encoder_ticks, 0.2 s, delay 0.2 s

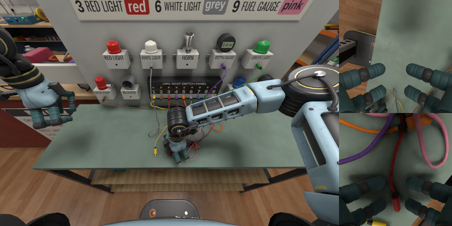R joints 104 20 -115 117 -87 66 68, 347 -25 4, 0 0 -100, -90 -43 0, 25, tips 19 -21 109, 19 21 109, -19 21 109, -19 -21 109. L joints 122 80 -95 120 -71 110 59, 363 328 221, 0 0 -100, 96 27 0, 25, tips 19 21 109, 19 -21 109, -19 -21 109, -19 21 109. Torso joints 645. Base. Head 0 48. Camera 132 1 503, 67 0 -75, 0 -100 0
3231,2277,739,3375,1060,2802,2819,25,19,-21,109,19,21,109,-19,21,109,-19,-21,109,3439,2959,963,3416,1238,3295,2717,25,19,21,109,19,-21,109,-19,-21,109,-19,21,109,645,0,0,2048,2047,2595

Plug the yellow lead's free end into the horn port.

3247,2286,758,3382,1083,2820,2812,25,19,-21,109,19,21,109,-19,22,109,-19,-21,109,3439,2959,963,3416,1238,3295,2717,26,19,22,109,19,-21,109,-19,-21,109,-19,21,109,645,0,0,2048,2046,2594
